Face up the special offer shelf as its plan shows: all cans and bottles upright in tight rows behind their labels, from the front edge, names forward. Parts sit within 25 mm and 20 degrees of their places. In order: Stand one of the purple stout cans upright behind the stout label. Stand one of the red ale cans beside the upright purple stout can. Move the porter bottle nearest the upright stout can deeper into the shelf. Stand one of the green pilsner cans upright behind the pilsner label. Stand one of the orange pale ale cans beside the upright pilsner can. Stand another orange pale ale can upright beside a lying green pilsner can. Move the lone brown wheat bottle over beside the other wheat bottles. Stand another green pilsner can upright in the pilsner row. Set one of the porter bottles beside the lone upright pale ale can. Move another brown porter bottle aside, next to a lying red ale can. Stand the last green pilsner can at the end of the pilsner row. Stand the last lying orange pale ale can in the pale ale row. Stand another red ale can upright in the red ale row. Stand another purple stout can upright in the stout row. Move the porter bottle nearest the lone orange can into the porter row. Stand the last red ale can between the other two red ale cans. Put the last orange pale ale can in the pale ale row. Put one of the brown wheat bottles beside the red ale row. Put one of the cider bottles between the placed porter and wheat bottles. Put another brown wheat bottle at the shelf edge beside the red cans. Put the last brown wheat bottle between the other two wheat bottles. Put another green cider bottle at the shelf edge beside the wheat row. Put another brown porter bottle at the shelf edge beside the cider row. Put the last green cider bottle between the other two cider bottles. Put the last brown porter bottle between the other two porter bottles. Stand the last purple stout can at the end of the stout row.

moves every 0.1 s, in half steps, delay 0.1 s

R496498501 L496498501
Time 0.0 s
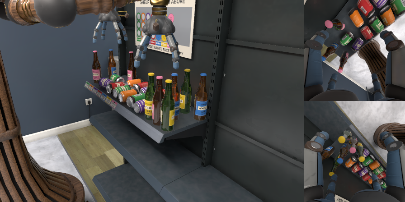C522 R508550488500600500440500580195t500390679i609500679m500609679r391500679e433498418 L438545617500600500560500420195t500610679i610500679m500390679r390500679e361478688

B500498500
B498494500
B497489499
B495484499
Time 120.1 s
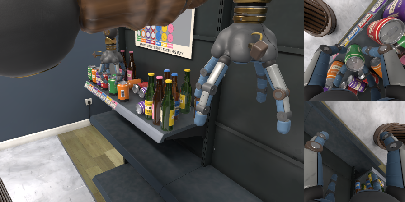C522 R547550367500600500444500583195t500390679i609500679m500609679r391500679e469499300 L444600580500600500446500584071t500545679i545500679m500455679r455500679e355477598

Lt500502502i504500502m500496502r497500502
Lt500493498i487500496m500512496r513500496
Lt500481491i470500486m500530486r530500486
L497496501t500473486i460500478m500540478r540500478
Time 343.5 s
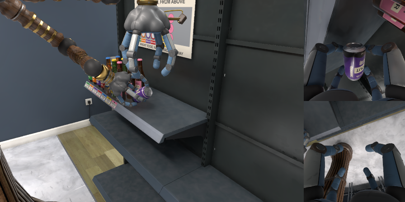C522 R497542422500600500451500413100t500440679i559500679m500560679r440500679e455482515 L487604526577555531462500593092t500556679i556499678m502445678r445501678e376553590

L480504508453468439500e414576466
L482502509458474445500e426560468
L485504507463480453500e440546471
L487502506469488462500
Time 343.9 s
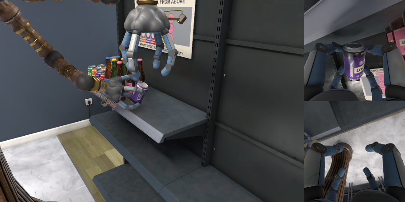C522 R497542422500600500451500413100t500440679i559500679m500560679r440500679e455482515 L484604528588531536452549573092t500556679i556499678m502445678r445501678e357570583

L490500505476492471500
L492500504486494480500
L495500502493498489500
L496498501
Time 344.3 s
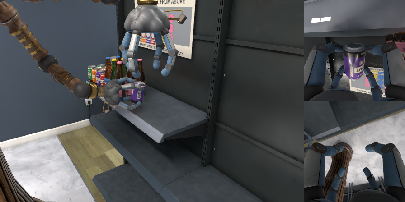C522 R497542422500600500451500413100t500440679i559500679m500560679r440500679e455482515 L482604529591520538460569561092t500556679i556499678m502445678r445501678e348576579

hold
L496498499500500500500
hold
L498502499
L498512499
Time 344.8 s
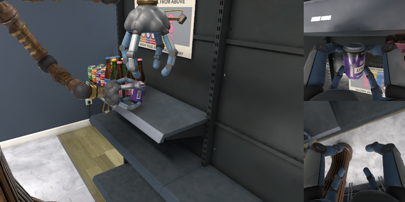C522 R497542422500600500451500413100t500440679i559500679m500560679r440500679e455482516 L482604529591519537460569560092t500556679i556499678m502445678r445501678e348576579

L497520501
L497522501
L497516501t500495499i493504499m496506499r506496499
L496506499t500499500i499500500m500501500r501500500
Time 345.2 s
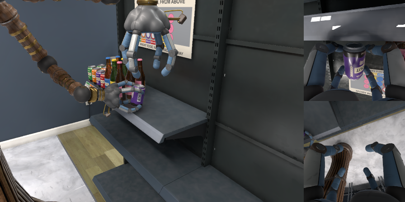C522 R497542422500600500451500413100t500440679i559500679m500560679r440500679e455482516 L482609529591519537461569560092t500556679i556499678m502445678r445501678e348576577

L496500501t500501500i501500500m500499500r499500500
Lt500501500i501500500m499498500r498499500
Lt500502500i501501500m498497500r497498500
L498498499499498497500
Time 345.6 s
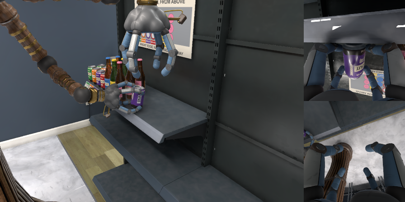C522 R497542422500600500451500413100t500440679i559500679m500560679r440500679e455482516 L482609529591519537461569561095t500558679i558498679m503443678r443502678e348577577

Lt500502500r498499500
L496500499500500500500
L496498499t500506499i504500499m500495500r495500500
L497496501t500506499i505501500m499495500
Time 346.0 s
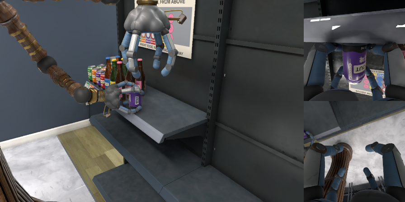C522 R497542422500600500451500413100t500440679i559500679m500560679r440500679e455482516 L482609529591519538460569560098t500560679i559499679m502442678r441501678e348577577

L497492501497500503500t500506499r496499500
L496488501494500513500t500504500
L496484501490500524500t500500501e509492510
L496482501485500537500t500498501r499500501e518488510
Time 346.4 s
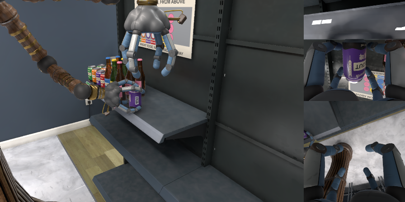C522 R497542422500600500451500413100t500440679i559500679m500560679r440500679e455482516 L482608530589527537455568558110t500566678i563500679m501437678r437500678e347577577

L496480499479500548500e516498491
L498478499477500554500e522506472
R496498499 L496480499477500555500t500496500i496500500m499503501r504500500e550490479
L496480499476500557500t500491500i490500500m499509501r510500500e578468495
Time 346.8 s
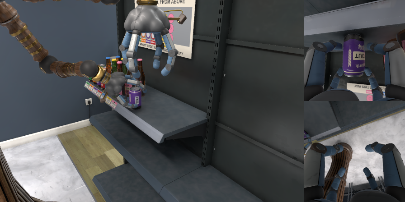C522 R497542422500600500451500413100t500440679i559500679m500560679r440500679e455482516 L481605529572562530432555548108t500564679i563500679m501437678r436500679e351576576

L498478499475498559500t500488500i488500500m499512500r512500500e594450503
L500480500471492564500t500488500i488500500m500512500r512500500e607440497
L499478502469482565500t500496499i495500499m500506499r505500499e613434486
L500478500466460556500t500498500i499500500m500501500r502500500e596444472
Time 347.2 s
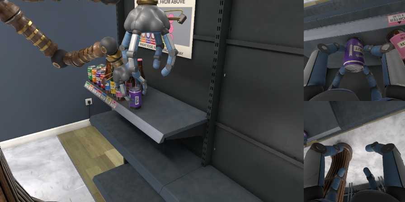C522 R497542422500600500451500413100t500440679i559500679m500560679r440500679e454482516 L480602529534593516411527536082t500551679i551500679m500449679r449500679e370567575

L500480500468438544500t500498499i498500499m500502499r502500499e574458462
L496488499475428529500t500493499i492500498m500508498r508500498e546478465
L496492501486430516500t500499500i500500501m501500500r501500500
L495496502494454506500t500497499i496500499m500505499r505500499
